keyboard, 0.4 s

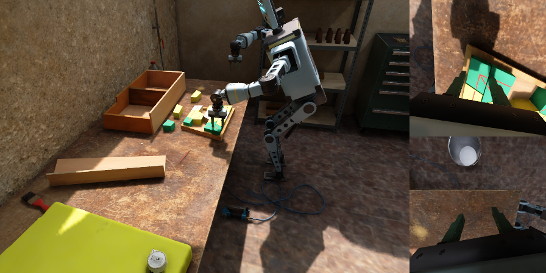R 233 876 2307, 0 100 0, 100 0 -4, 61. L 51 938 1489, 0 100 0, -95 0 30, 52. Base. Camera 1007, -2 56 83, 100 3 0

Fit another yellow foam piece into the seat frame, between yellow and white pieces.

L> a2 r18 w37 q1 z17
